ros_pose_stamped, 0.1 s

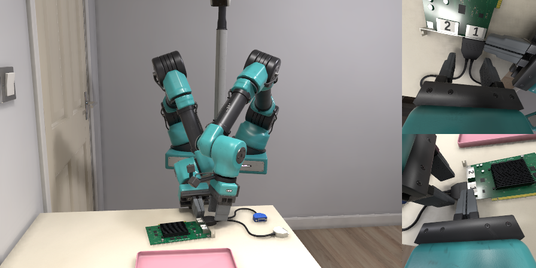R 720 -2 25, 85 36 -40, 39 -92 1, 1. L 732 54 35, 7 -15 -99, -92 -39 0, 52. Camera 1699 111 486, -97 -11 -21, -12 99 2
right_pose: {position: {x: 0.7198, y: -0.0021, z: 0.0249}, orientation: {x: -0.819, y: -0.168, z: -0.539, w: 0.107}}
right_gripper: {position: 0.0005}
left_pose: {position: {x: 0.7318, y: 0.0538, z: 0.0353}, orientation: {x: 0.831, y: -0.550, z: 0.071, w: 0.045}}
left_gripper: {position: 0.0516}

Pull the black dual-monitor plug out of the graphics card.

right_pose: {position: {x: 0.7198, y: -0.0023, z: 0.0249}, orientation: {x: -0.819, y: -0.167, z: -0.538, w: 0.107}}
right_gripper: {position: 0.0003}
left_pose: {position: {x: 0.7337, y: 0.0470, z: 0.0234}, orientation: {x: 0.831, y: -0.550, z: 0.071, w: 0.045}}
